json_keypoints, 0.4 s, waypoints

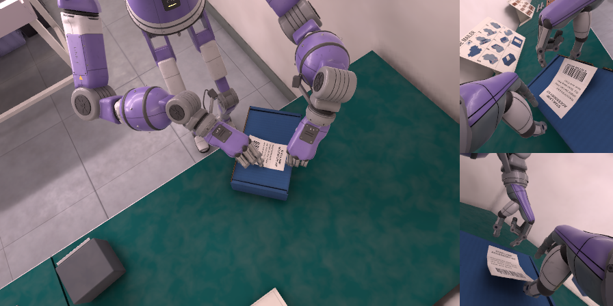R 584 20 115, 45 27 -85, 75 41 53, 34, tips 15 11 124, 15 75 126, 7 44 74, -10 40 66. L 614 134 98, -2 2 -100, -59 81 3, 20, tips 15 -23 124, 14 -73 126, 6 -44 74, -10 -40 66. Base. Camera 841 -72 830, -39 6 -92, 39 92 -10
{"right": {"points": [529.6, -13.0, 216.9, 563.8, 8.7, 100.8, 603.9, 30.5, 129.2], "thumb": [14.9, 10.7, 123.7], "index": [15.3, 75.1, 125.7], "middle": [6.6, 43.7, 73.9], "ring": [-9.8, 40.5, 65.7]}, "left": {"points": [615.8, 130.9, 218.3, 601.9, 149.7, 98.9, 625.4, 117.5, 97.7], "thumb": [14.8, -23.5, 124.2], "index": [14.4, -73.0, 125.8], "middle": [6.4, -43.7, 74.2], "ring": [-10.0, -40.4, 66.4]}, "base": [0.0, 0.0, 0.000]}

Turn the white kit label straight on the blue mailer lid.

{"right": {"points": [627.6, -50.5, 240.8, 633.4, -46.7, 118.7, 670.5, -20.7, 130.2], "thumb": [14.9, 17.7, 124.7], "index": [15.6, 74.9, 125.1], "middle": [6.6, 43.9, 73.5], "ring": [-9.8, 39.9, 65.0]}, "left": {"points": [623.1, 134.5, 203.5, 610.0, 152.9, 84.1, 632.6, 121.9, 83.0], "thumb": [14.8, -23.2, 124.4], "index": [14.5, -69.8, 124.8], "middle": [6.4, -43.7, 74.3], "ring": [-9.9, -40.4, 66.5]}, "base": [0.1, -0.1, 0.000]}
